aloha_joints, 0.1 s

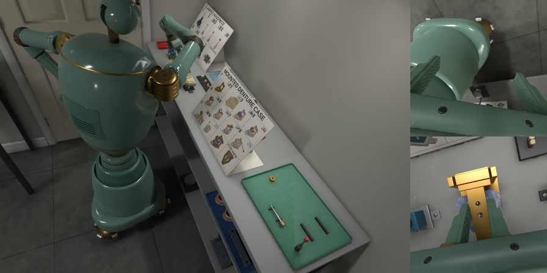R joints 106 -3 -97 62 -141 113 69, 613 -9 956, 29 -26 -92, -67 -74 0, 25. L joints -17 85 -52 125 -155 33 -23, 113 339 650, -8 -26 -96, 96 24 -15, 110. Torso joints 260. Base. Camera -614 -695 1744, 65 23 -72, 45 -89 11
[-0.305, 1.492, -0.904, 2.188, -2.714, 0.568, -0.396, 1.00, 1.856, -0.044, -1.697, 1.075, -2.459, 1.965, 1.202, 0.23, 0.260, 0.000, 0.000, 0.000]

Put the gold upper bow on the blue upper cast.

[-0.306, 1.492, -0.904, 2.188, -2.714, 0.567, -0.396, 1.00, 1.844, -0.046, -1.699, 1.071, -2.463, 1.956, 1.207, 0.00, 0.260, 0.000, 0.000, 0.000]
